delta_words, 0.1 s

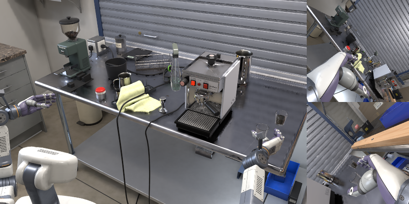R 451 787 1003, -1 13 99, 100 2 0, 83, tips 15 -2 125, 21 96 126, 4 96 125, -12 97 122, -27 93 108. L -510 671 1147, 100 3 9, 9 -12 -99, 96, tips 15 12 123, 21 -106 124, 4 -106 125, -13 -107 122, -28 -104 102. Base. Camera 902, -2 52 85, 100 4 0

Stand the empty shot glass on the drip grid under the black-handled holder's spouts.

R right 21 down 20 near 10 tipnear 1 cw 1 tipright 1 close 1t500500500i500500500m500500500r500500500l499503498
